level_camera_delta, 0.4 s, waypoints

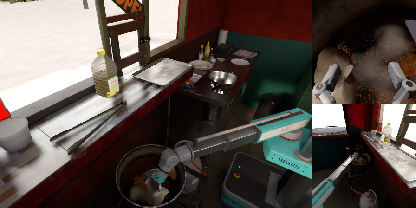R -26 848 467, -48 78 -40, -63 0 77, 70. Camera 1628, 0 57 82, 100 0 0

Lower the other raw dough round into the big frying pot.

R497522491516496482501
